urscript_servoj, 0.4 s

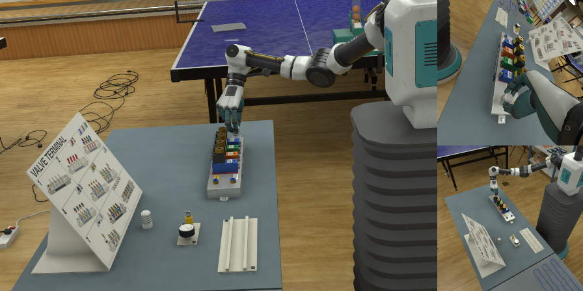R joints 39 40 57 69 -99 -84, 485 -468 80, 1 0 -100, 35 94 1, 17, tips 14 30 124, 24 63 125, 6 63 125, -10 42 56, -22 42 51. Torso joints 372. Base. Camera 370 1517 795, 8 -93 -36, -99 -6 -9
servoj([0.6849, 0.7055, 0.9937, 1.2040, -1.7193, -1.4739])
rq_move(209)
set_thumb([0.014, 0.030, 0.124])
set_index([0.024, 0.063, 0.125])
set_middle([0.006, 0.063, 0.125])
set_ring([-0.010, 0.042, 0.056])
set_little([-0.022, 0.042, 0.051])
set_torso([0.372])
set_base([0.000, 0.000, 0.0000])

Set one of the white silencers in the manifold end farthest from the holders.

servoj([0.4443, 0.7932, 1.2725, 1.2792, -1.4367, -1.0346])
rq_move(249)
set_thumb([0.016, 0.045, 0.119])
set_index([0.023, 0.055, 0.123])
set_middle([0.006, 0.056, 0.122])
set_little([-0.021, 0.042, 0.051])
set_base([0.000, 0.000, -0.0001])
